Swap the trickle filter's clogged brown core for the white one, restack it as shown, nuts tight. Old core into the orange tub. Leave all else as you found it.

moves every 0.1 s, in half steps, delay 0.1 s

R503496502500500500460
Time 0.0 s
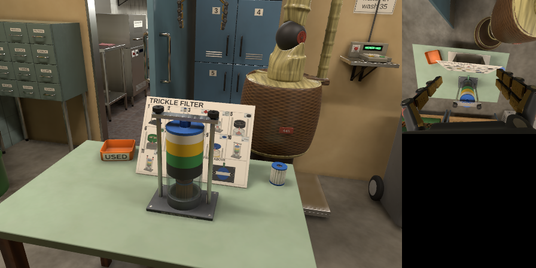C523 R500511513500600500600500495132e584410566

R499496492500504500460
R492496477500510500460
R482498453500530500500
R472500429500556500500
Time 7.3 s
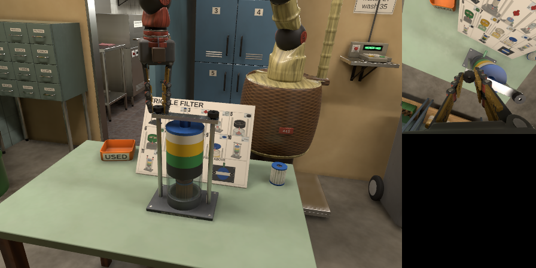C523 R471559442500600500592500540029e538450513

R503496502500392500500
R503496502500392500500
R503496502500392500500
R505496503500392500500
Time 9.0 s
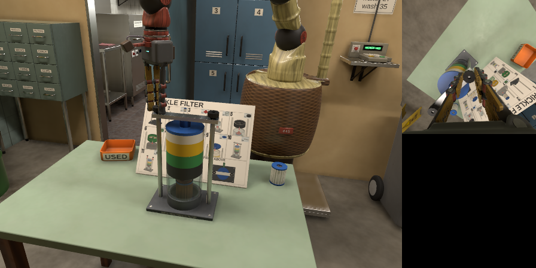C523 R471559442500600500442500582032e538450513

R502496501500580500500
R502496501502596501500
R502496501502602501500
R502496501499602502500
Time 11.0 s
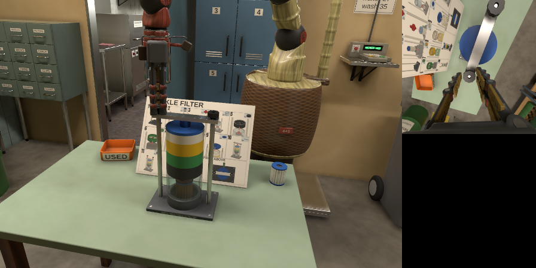C523 R471559443499600500510500400040e538450513

R503496502500602500500
R503496502499602502500
R503496502499602502500
R504494501500602500500
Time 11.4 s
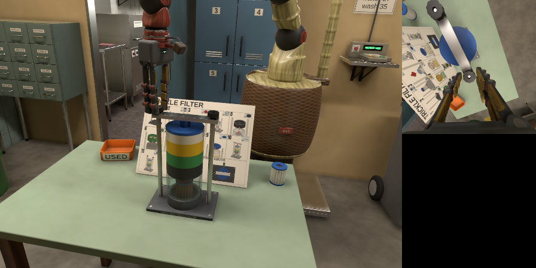C523 R471559443500600500437500422040e539450513

R503494502500602500500
R502496501499600502500
R502498501499588502500
R503496502500570500500
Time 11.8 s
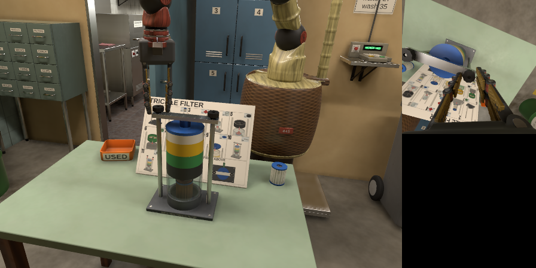C523 R471559442500600500401500488040e539450513

R503496502500540500500
hold
hold
hold
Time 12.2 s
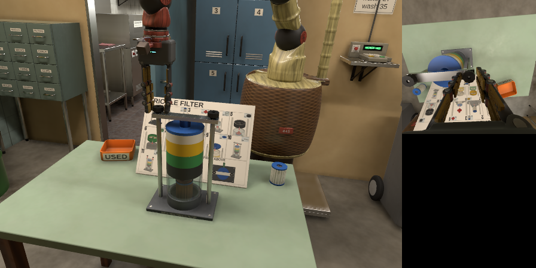C523 R471559442500600500402500521040e538450513

R503496502500498500480
hold
R503496502500498500500
R502496504500492500500
R502496504500468500500
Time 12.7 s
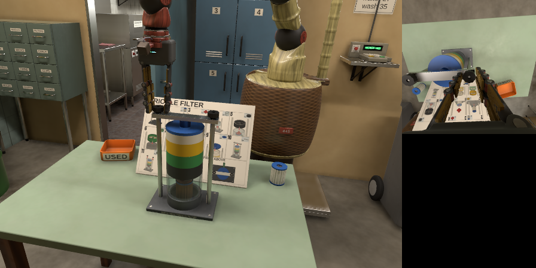C523 R471559442500600500402500519033e538450513

R502496504500440500500
R502496504500416500500
R502496504500400500500
R502496504500392500500
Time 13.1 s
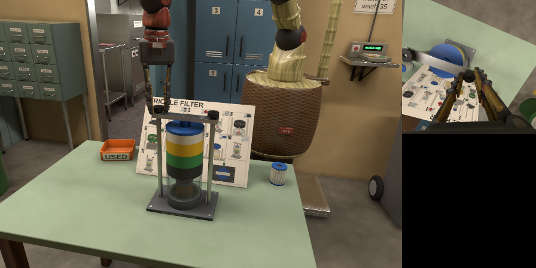C523 R471559442500600500405500470029e539450513

R502496504500390500500
R502496504500390500500
R502496504501390498500
R502496504501390498500
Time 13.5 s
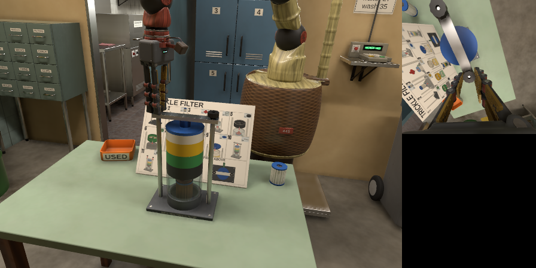C523 R471559443499600500458500409029e539450513

R502496504501390498500
R500496503501390498500
R500496503501390498500
R500496503500392500500
